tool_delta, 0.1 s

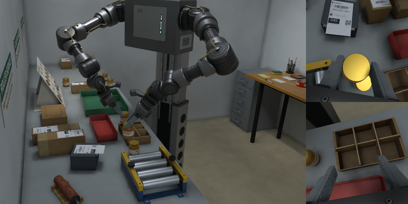R -154 624 1500, 54 82 20, 35 0 -94, 74. L -88 586 1272, -62 78 4, 7 1 100, 46. Base. Camera 1570, 1 35 94, 100 -4 0

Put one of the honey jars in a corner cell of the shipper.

R500500500 L489553490489501512491 B500500500
